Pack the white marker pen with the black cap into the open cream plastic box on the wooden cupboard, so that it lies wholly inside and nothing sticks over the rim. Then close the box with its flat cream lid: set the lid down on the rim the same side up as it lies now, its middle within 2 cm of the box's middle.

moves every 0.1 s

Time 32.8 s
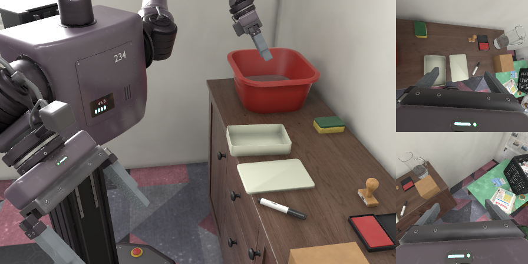C532 R473587334563573473458503409110e358554358 L545595504547584472494472404110e463558576

R499499501 L499500501500500500497
L502504497501501499500
L507510490502504499492
L513517482503507499500
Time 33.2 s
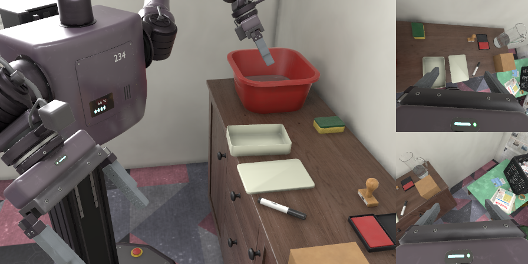C532 R473587334563573473458503409110e358554358 L547598501547584472489474404105e466557575

R500500500 L517522477504508498486
L519527472505509496500
L519531469506510495493
L517534467506511495500
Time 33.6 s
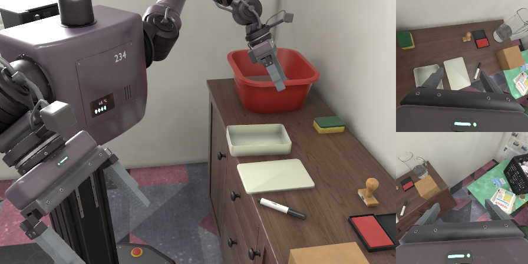C532 R473587334562573473458503409110e358554358 L556611488547584472474483405089e485555573

L515536466505510495493
L512538466505510495500
L508539466504509494492
L503539467503508494500
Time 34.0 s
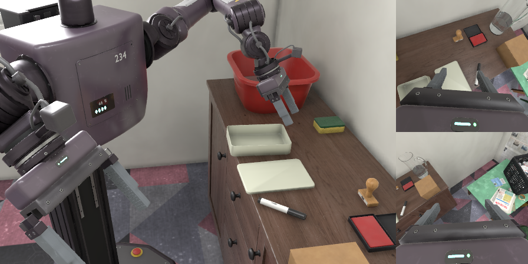C532 R473587334562573473458503409110e358554358 L561628473549582471460492409074e509566566

L499539469502507493492
L494540470501506493500
L489541470500505493493
L485539472499504493500
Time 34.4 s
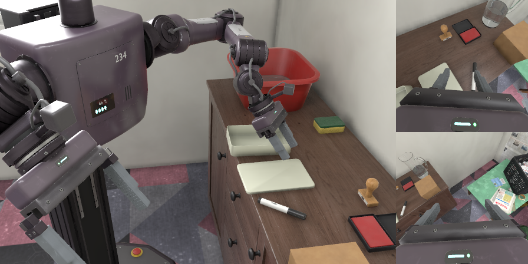C532 R473587334562573473458503409110e358554358 L558647459554577468451498413059e521589557

L481538475499503493496
L480533479498502493500
L481527484497501494497
L483520489498501496500
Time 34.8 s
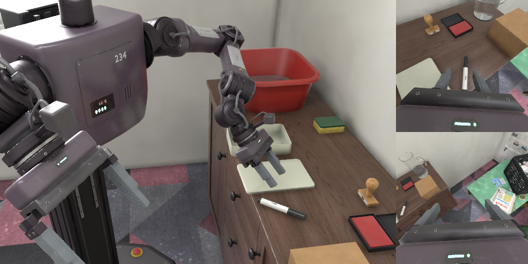C532 R473587334562573473458503409110e358554358 L550661450560572465449500414052e520601555

L486515492498501497500
L491510495498500498500
hold
hold
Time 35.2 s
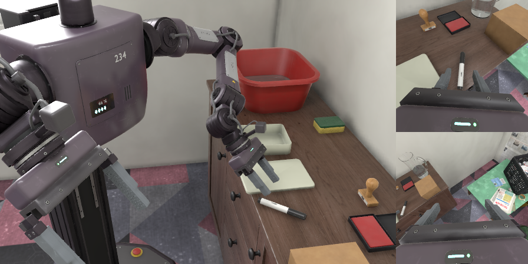C532 R473587334562573473458503409110e358554358 L547665448562570463449500414052e519603555

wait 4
L499499501
hold
hold
L500501501500500500497
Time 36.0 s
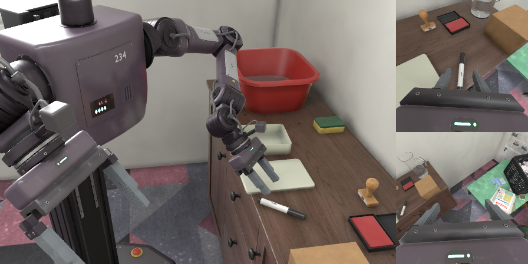C532 R473587334562573473458503409110e358554358 L547664448562570463449500414052e519602555

L504508498
L509517495
L513524492500500499495
L515528491
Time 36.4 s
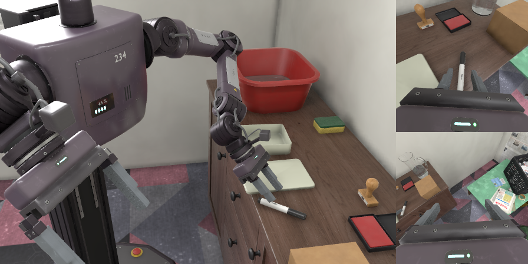C532 R473587334562573473458503409110e358554358 L551671446562570463449500414044e519607553

L513524493
L510516495
L505508498
hold
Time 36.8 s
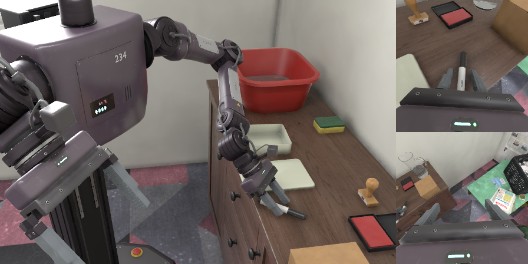C532 R473587334562573473458503409110e358554358 L555679443562569463449500414044e519612549

hold
L499500501500500500460
L499500500500500500460
L499500500500500500460
hold
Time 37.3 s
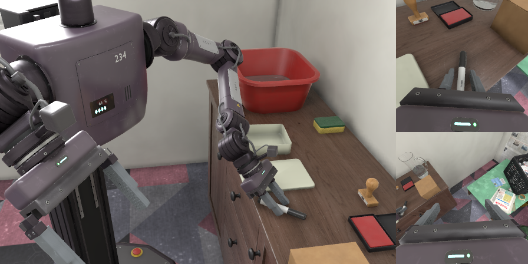C532 R473587334562573473458503409110e358554358 L555679443562569463449500414030e519612549

L500499501500500500470
hold
hold
hold
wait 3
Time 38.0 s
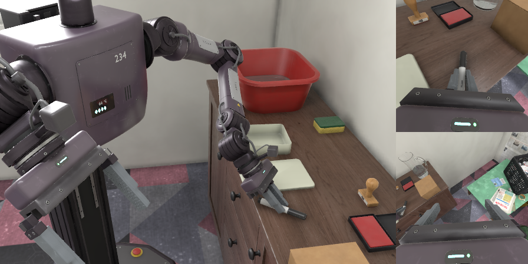C532 R473587334562573473458503409110e358554358 L555679443562569463449500414016e519612549

L499489501
L499478502
L498471508
L497468516
